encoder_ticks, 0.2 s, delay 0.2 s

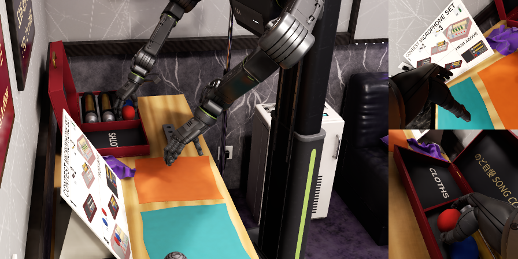R joints 20 62 -68 88 22 -15 44, 419 -327 51, 1 0 -100, 94 33 1, 59, tips 12 4 104, 20 75 106, 5 74 105, -8 35 53, -18 33 47. L joints 89 52 -141 123 8 -55 114, 416 226 177, 0 0 -100, -100 0 0, 81, tips 13 10 103, 18 -89 104, 3 -90 105, -11 -90 102, -24 -88 86. Torso joints 925. Base. Camera 882 1353 911, -35 -81 -47, -92 39 3
2281,2748,1269,3053,2295,1874,2550,59,12,4,104,20,75,106,5,74,105,-8,35,53,-18,33,47,3063,2645,438,3442,2137,1424,3347,81,13,10,103,18,-89,104,3,-90,105,-11,-90,102,-24,-88,86,925,0,0,2048

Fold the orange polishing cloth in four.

2284,2791,1275,3118,2307,1847,2556,61,12,3,104,20,75,106,5,77,105,-8,34,56,-17,33,50,3063,2645,438,3442,2137,1424,3347,81,13,10,103,18,-89,104,3,-90,105,-11,-90,102,-24,-88,86,925,0,0,2048
